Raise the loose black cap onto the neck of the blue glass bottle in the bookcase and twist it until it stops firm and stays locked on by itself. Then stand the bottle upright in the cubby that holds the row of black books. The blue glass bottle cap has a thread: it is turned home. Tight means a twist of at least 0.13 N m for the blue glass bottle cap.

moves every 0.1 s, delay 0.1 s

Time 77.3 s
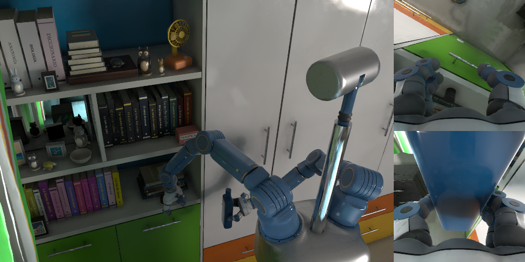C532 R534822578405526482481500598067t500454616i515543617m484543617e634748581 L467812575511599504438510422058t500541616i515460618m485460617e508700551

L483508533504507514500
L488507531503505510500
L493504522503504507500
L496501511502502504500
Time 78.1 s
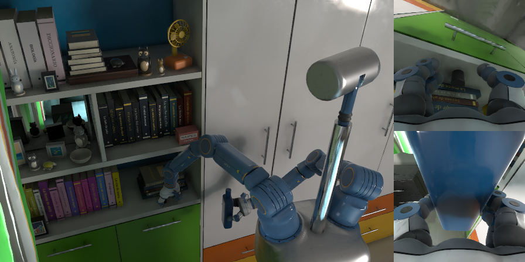C532 R534822578405526482481500598067t500454616i515543617m484543617e634748581 L459815590489599511428500431058t500541616i515460618m485460617e511707554

L489506515t500495500i500505500m500505500
L487507517500501500500i500505500m500505500
Ri502479495m502479495 L487507516t500498500i500502500m500502500
L488506513t500495499i500505499m500504499
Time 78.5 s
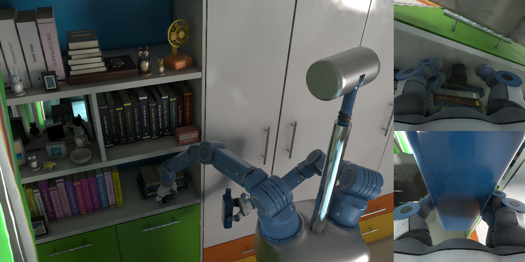C532 R534822578405526482481500598067t500454616i515543617m484543617e634748581 L454818596489599511427500431050t500537616i515464618m485464617e510716554

L490505510t500498500i500502500m500501500
L494503506t500496499i500504499m500504499
Lt500496500i500504500m500504500
L500500500t500496500i500505500m500504500
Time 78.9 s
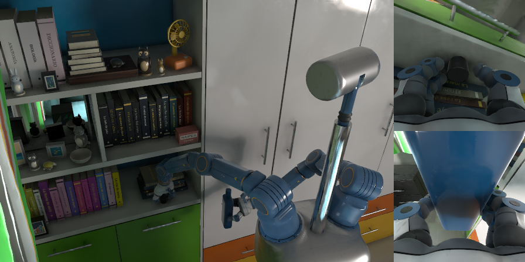C532 R534822578405526482481500598067t500454616i516543617m485543617e634748581 L451820600490599511427500431044t500534615i515467617m485467617e508728550

Lt500496500i500505500m500504500
Lt500496500i500505500m500504500
Lt500496500i500505500m500504500
Lt500496500i500505500m500504500
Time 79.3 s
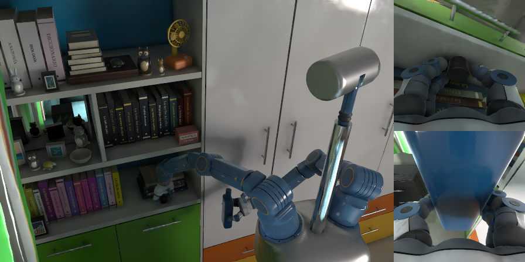C532 R534822578405526482481500598067t500454616i516543617m485543617e634748581 L451820600489599511427500431035t500529615i515472617m485471617e508728550

Lt500496500i500505500m500504500
Lt500496500i500505500m500504500
Lt500496500i500505500m500504500
Lt500501500i500500499m500504500
